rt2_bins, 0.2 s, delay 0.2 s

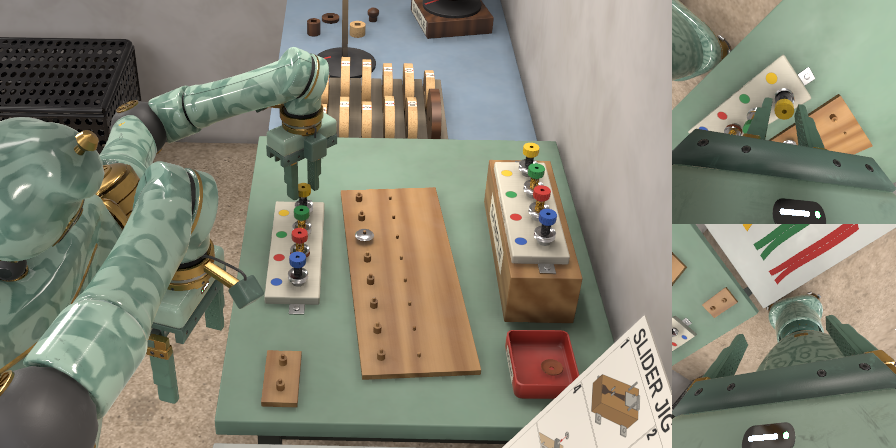R 348 32 231, 0 0 -100, 0 -100 0, 110. L 273 589 72, 0 0 -100, 52 85 0, 33. Base. Camera 746 -656 1014, -25 75 -61, 95 32 1

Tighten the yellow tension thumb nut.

0 128 128 128 128 128 128 0 128 128 128 128 128 214 165 128 128 128
